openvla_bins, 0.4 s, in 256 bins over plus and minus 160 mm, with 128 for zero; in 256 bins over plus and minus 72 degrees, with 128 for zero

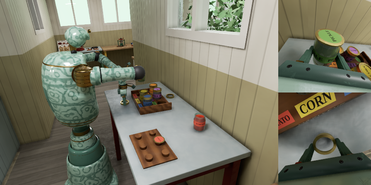R -117 76 1433, 6 92 40, 6 39 -92, 70. L 17 -140 1568, 95 22 20, 10 39 -91, 67. Base. Camera 662, -6 -92 -40

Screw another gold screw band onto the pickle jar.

158 74 110 130 122 123 140 128 128 128 128 128 128 128 128 128 128
